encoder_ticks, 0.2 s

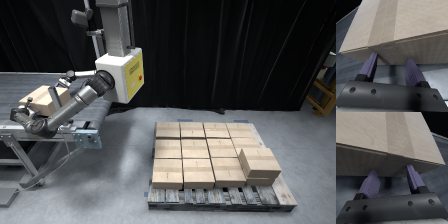R joints 53 21 -52 60 106 -52 72, 674 -62 797, 23 87 -44, 82 7 57, 60. L joints 48 40 -52 71 117 -49 70, 650 227 796, 37 -82 -44, -82 -7 -57, 60. Torso joints 239. Base. Camera -590 1027 1621, 20 -77 -60, -96 -27 2
2647,2284,1452,2736,3257,1458,2872,60,2592,2508,1456,2852,3376,1494,2847,60,239,0,0,2048

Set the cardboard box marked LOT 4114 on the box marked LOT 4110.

2687,2300,1447,2803,3240,1449,2964,60,2641,2521,1441,2924,3345,1504,2952,60,240,0,0,2048
